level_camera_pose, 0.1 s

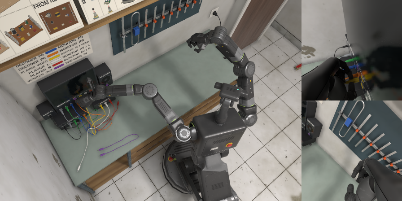R 322 1075 888, 0 100 0, -71 0 70, 8, tips 18 31 106, 18 64 108, 7 43 74, -10 40 66, -22 39 60. L -382 1419 698, -31 87 39, 79 0 62, 0, tips 15 -35 106, 20 -56 108, 6 -45 63, -10 -43 56, -22 -42 51. Base. Camera 1604, 6 89 45, 100 -6 0
R581769472500600500429500570008t500500500i500500500m500500500r500500500l500500500 L404855425469587539579500562000t500500500i500500500m500500500r500500500l500500500 B500500500

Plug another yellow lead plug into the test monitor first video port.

L404855428470587540579500562000t504480488i503521484m500500501l501500500
